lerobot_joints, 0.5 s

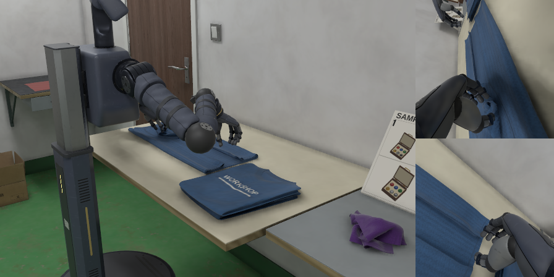R joints 10 66 -23 140 35 -80 55, 405 -268 892, -1 -1 -100, 100 0 -1, 33, tips 15 23 124, 21 70 125, 4 71 125, -13 71 122, -28 73 109. L joints 57 75 -96 143 18 -40 10, 359 180 847, 45 13 -88, -27 96 0, 30, tips 15 -24 124, 21 -70 125, 4 -69 125, -13 -69 122, -28 -72 110. Torso joints 677. Base. Camera -634 -1620 1489, 55 77 -32, 81 -58 -2
{"right_j1.pos": 9.6, "right_j2.pos": 65.6, "right_j3.pos": -23.3, "right_j4.pos": 140.5, "right_j5.pos": 34.8, "right_j6.pos": -79.6, "right_j7.pos": 54.9, "right_grip.pos": 34, "right_thumb_x.pos": 15.1, "right_thumb_y.pos": 22.8, "right_thumb_z.pos": 124.3, "right_index_x.pos": 20.7, "right_index_y.pos": 70.4, "right_index_z.pos": 125.4, "right_middle_x.pos": 4.2, "right_middle_y.pos": 70.8, "right_middle_z.pos": 125.4, "right_ring_x.pos": -12.6, "right_ring_y.pos": 71.0, "right_ring_z.pos": 122.0, "right_little_x.pos": -27.6, "right_little_y.pos": 73.0, "right_little_z.pos": 108.9, "left_j1.pos": 56.8, "left_j2.pos": 75.1, "left_j3.pos": -96.5, "left_j4.pos": 143.0, "left_j5.pos": 17.9, "left_j6.pos": -39.8, "left_j7.pos": 10.2, "left_grip.pos": 31, "left_thumb_x.pos": 15.3, "left_thumb_y.pos": -24.3, "left_thumb_z.pos": 124.3, "left_index_x.pos": 20.8, "left_index_y.pos": -69.6, "left_index_z.pos": 125.5, "left_middle_x.pos": 4.1, "left_middle_y.pos": -69.2, "left_middle_z.pos": 125.3, "left_ring_x.pos": -12.9, "left_ring_y.pos": -69.4, "left_ring_z.pos": 122.1, "left_little_x.pos": -28.0, "left_little_y.pos": -71.6, "left_little_z.pos": 109.6, "t1.pos": 677.2, "forward.pos": 0.0, "left.pos": 0.0, "turn_left.pos": 0.0}

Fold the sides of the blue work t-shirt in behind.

{"right_j1.pos": 9.6, "right_j2.pos": 65.6, "right_j3.pos": -23.4, "right_j4.pos": 140.5, "right_j5.pos": 34.8, "right_j6.pos": -79.6, "right_j7.pos": 54.9, "right_grip.pos": 34, "right_thumb_x.pos": 15.1, "right_thumb_y.pos": 22.9, "right_thumb_z.pos": 124.3, "right_index_x.pos": 20.9, "right_index_y.pos": 70.9, "right_index_z.pos": 125.5, "right_middle_x.pos": 4.1, "right_middle_y.pos": 71.4, "right_middle_z.pos": 125.1, "right_ring_x.pos": -12.7, "right_ring_y.pos": 71.1, "right_ring_z.pos": 122.0, "right_little_x.pos": -27.6, "right_little_y.pos": 73.2, "right_little_z.pos": 108.9, "left_j1.pos": 70.4, "left_j2.pos": 76.0, "left_j3.pos": -96.0, "left_j4.pos": 137.8, "left_j5.pos": 58.8, "left_j6.pos": -38.7, "left_j7.pos": -8.7, "left_grip.pos": 31, "left_thumb_x.pos": 15.4, "left_thumb_y.pos": -23.7, "left_thumb_z.pos": 124.4, "left_index_x.pos": 20.9, "left_index_y.pos": -70.3, "left_index_z.pos": 125.7, "left_middle_x.pos": 4.4, "left_middle_y.pos": -69.5, "left_middle_z.pos": 125.1, "left_ring_x.pos": -12.9, "left_ring_y.pos": -69.5, "left_ring_z.pos": 122.0, "left_little_x.pos": -27.6, "left_little_y.pos": -70.8, "left_little_z.pos": 109.8, "t1.pos": 677.2, "forward.pos": 0.0, "left.pos": 0.0, "turn_left.pos": 0.0}
